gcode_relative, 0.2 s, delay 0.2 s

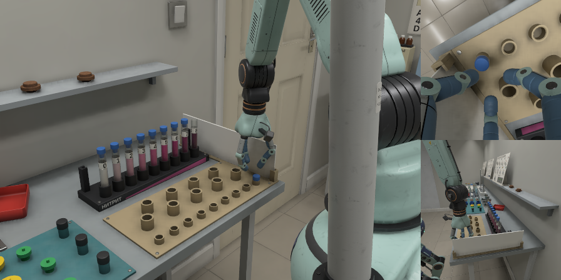R 343 -166 62, 0 0 -100, 84 54 0, 34, tips 0 -25 146, 22 13 147, -21 12 146. Base. Camera -225 615 546, 62 -67 -40, -73 -68 1

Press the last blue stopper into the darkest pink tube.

G91 G1 X-1.0 Y-0.5 Z-1.3 A0.0 B0.0 C0.0 S33.4
